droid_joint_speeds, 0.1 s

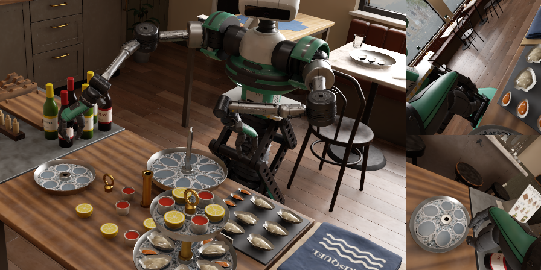R joints 91 44 -107 63 -117 52 -116, 659 -369 138, -1 0 -100, 87 -50 -1, 16, tips 15 31 124, 24 62 125, 7 62 125, -10 40 66, -21 39 60. L joints 84 39 -98 111 104 -107 -135, 301 146 142, -1 0 -100, 87 -50 -1, 16, tips 15 -32 124, 23 -63 125, 6 -62 125, -10 -40 66, -22 -39 59. Torso joints 323. Base. Camera 1738 944 1061, -73 -50 -46, -60 79 9

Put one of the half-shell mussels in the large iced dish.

[0.00, 0.00, 0.00, 0.01, -0.01, 0.01, 0.01, 0.83, 0.000, 0.000, 0.000, 0.000, 0.000, 0.000, 0.000, 0.000, 0.000, 0.000, 0.000, 0.000, 0.000, 0.000, 0.000, 0.00, 0.01, 0.00, 0.01, 0.00, 0.00, -0.01, 0.84, 0.000, 0.000, 0.000, 0.000, 0.000, 0.000, 0.000, 0.000, 0.000, 0.000, 0.000, 0.000, 0.000, 0.000, 0.000, 0.000, 0.000, -0.004, -0.01]
